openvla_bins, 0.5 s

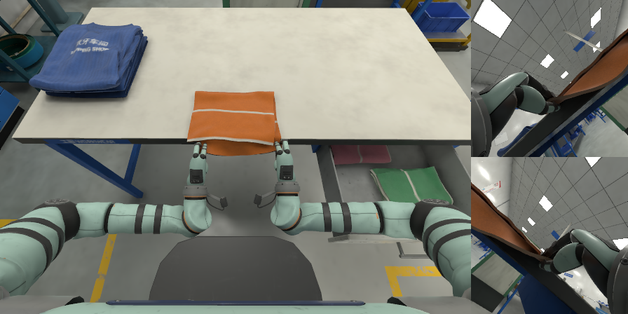R 126 -35 574, 1 -65 76, 0 -76 -65, 3, tips 12 28 105, 18 42 105, 4 45 106. L -94 -28 572, 0 -70 71, -1 71 70, 0, tips 13 -29 106, 18 -42 106, 3 -42 106. Base. Head 0 53. Camera 1298, 0 -45 -89

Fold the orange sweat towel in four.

128 128 129 128 128 128 0 128 138 125 127 123 125 128 123 127 128 128 128 128 128 128 0 130 115 122 126 137 124 129 131 125 128 128 128 128 128
